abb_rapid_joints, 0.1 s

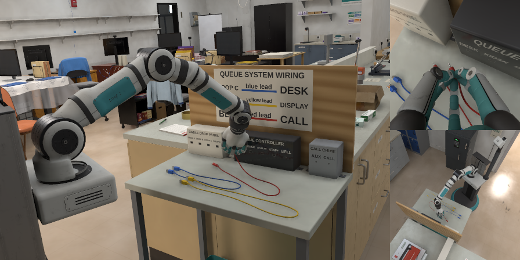R joints -2 57 70 48 46 69, 784 156 939, 24 54 -81, -9 -81 -57, 6, tips 0 -10 145, 10 -3 145, 9 9 146, -8 7 145, -11 -4 145. Torso joints 736. Base. Camera -148 -998 1467, 52 81 -28, 82 -56 -7
MoveAbsJ [-1.7,57.5,70.3,48.1,45.9,68.5], vmax, fine, tool0;
g_MoveTo 6.4;
Set_thumb [0.0,-10.3,145.0];
Set_index [9.5,-3.5,144.9];
Set_middle [9.2,8.5,145.7];
Set_ring [-8.1,7.1,144.5];
Set_little [-10.5,-4.4,145.2];
Set_torso [735.9];
Set_base [0.0,0.0,0.0];

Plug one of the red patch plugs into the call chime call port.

MoveAbsJ [0.2,54.3,75.2,47.3,37.5,70.5], vmax, fine, tool0;
g_MoveTo 0.0;
Set_thumb [0.0,-5.2,142.2];
Set_index [0.8,-0.6,139.8];
Set_middle [0.4,0.8,139.6];
Set_ring [-0.9,1.3,139.7];
Set_little [-1.0,-0.5,139.4];
